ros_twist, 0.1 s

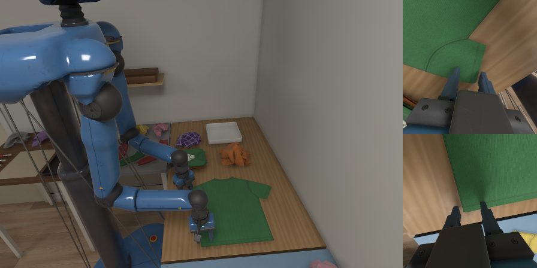R 331 -296 34, 7 -2 -100, 98 -19 7, 43. L 312 -26 36, 6 3 -100, -93 -36 -7, 41. Camera 204 -869 895, 20 83 -53, 96 -26 -5

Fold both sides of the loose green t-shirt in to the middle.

right_twist: {linear: {x: 0.000, y: -0.011, z: -0.044}, angular: {x: 0.00, y: 0.00, z: 0.00}}
right_gripper: {position: 0.043}
left_twist: {linear: {x: 0.000, y: 0.000, z: -0.044}, angular: {x: 0.00, y: 0.00, z: 0.00}}
left_gripper: {position: 0.041}
